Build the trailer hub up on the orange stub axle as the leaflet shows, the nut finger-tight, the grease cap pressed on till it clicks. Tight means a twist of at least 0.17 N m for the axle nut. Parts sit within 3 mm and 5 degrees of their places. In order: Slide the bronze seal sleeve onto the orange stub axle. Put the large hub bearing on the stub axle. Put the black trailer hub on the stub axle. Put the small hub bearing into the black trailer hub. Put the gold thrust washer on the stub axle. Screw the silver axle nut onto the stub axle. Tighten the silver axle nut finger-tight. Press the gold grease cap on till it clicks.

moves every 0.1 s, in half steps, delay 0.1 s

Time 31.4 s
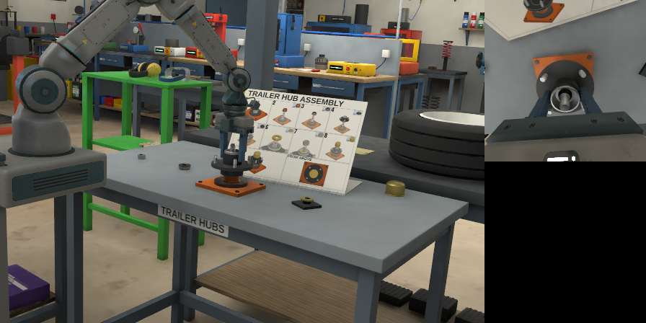C513 R494599671500600500580501440056e432480653

hold
hold
R500492500
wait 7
R498500499500500500516
hold
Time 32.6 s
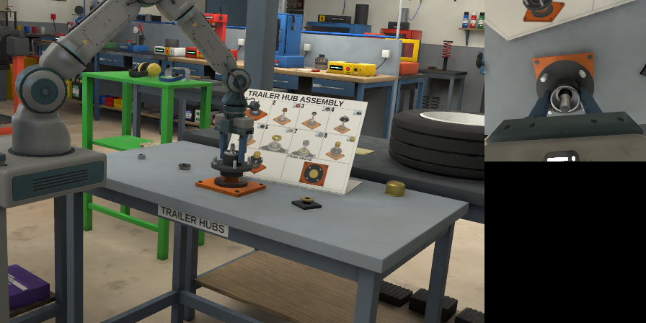C513 R494599671500600500580500440056e432480653

R498500499
hold
R498494499
R498468499
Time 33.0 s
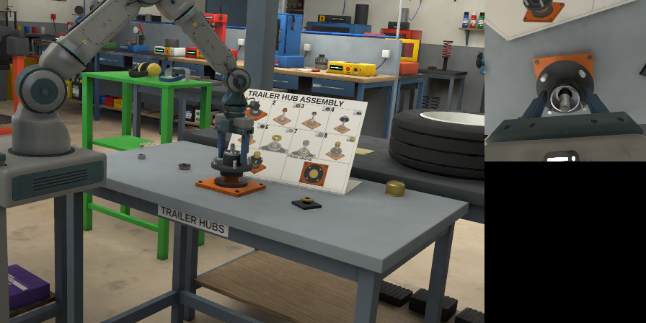C513 R494599671500600500580500440072e432480653

R499440502501500498500
R496418505
R488414512500500500495
R476436526
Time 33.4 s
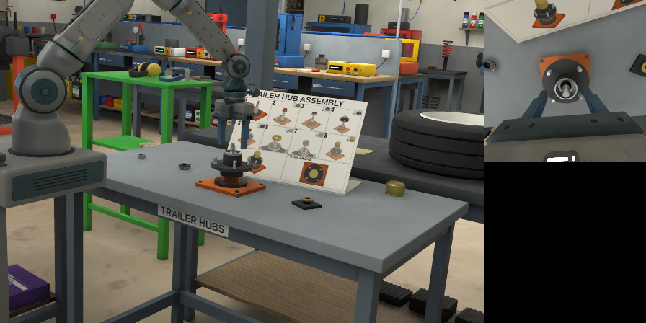C513 R494586672501600501580500440071e427475651

R466470544499502502500
R450508563500504500500
R440534576
R434546584500502500500
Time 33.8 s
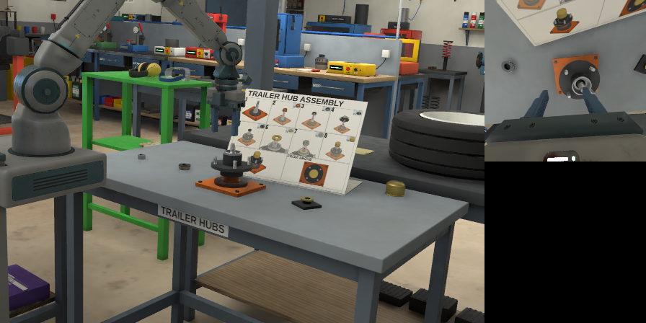C513 R486582682501600501579500438067e420471653

R433548586499502502500
R433550586500504500500
R433550586
R431548585500502500500
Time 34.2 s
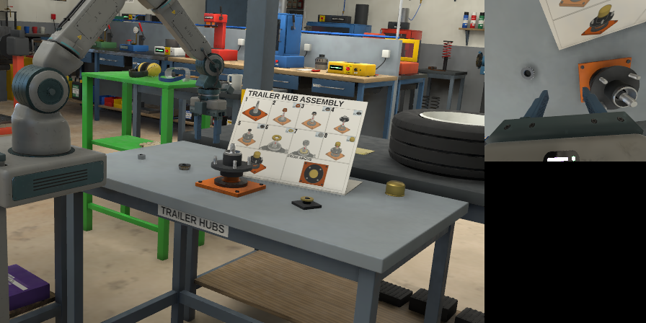C513 R472592699501600500578500437067e417473662

R434550584502502501500
R437554581502504501500
R444556571
R459550549500502500500
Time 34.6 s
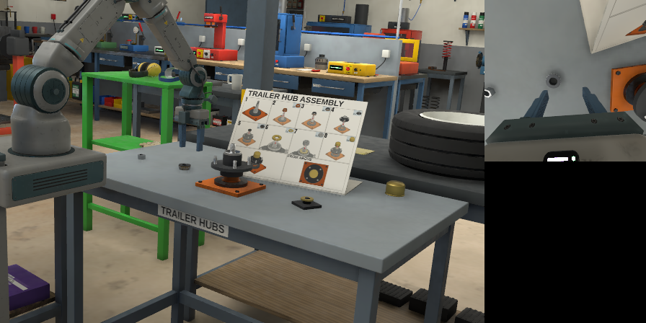C513 R459603715500600500576500435067e414478673

R478540527
R493528510
R498518504
hold
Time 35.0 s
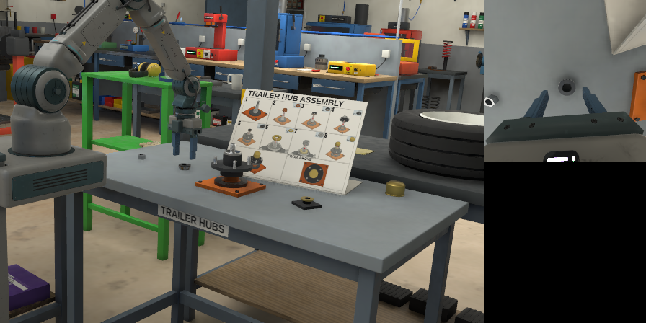C513 R455610720500600500576500435067e413484680

hold
R500500500
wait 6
R502500501
hold
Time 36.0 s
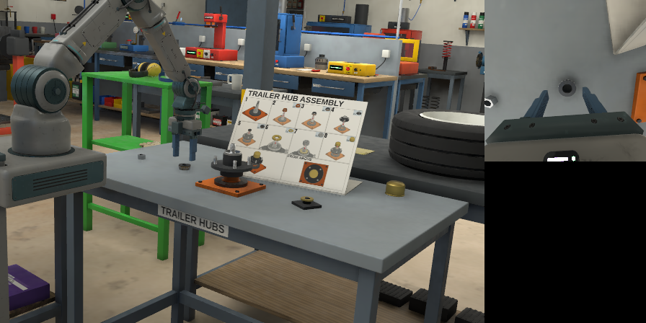C513 R454611720500600500576500435067e414484681

hold
hold
R504518497
R507536494500500500490
R507536494
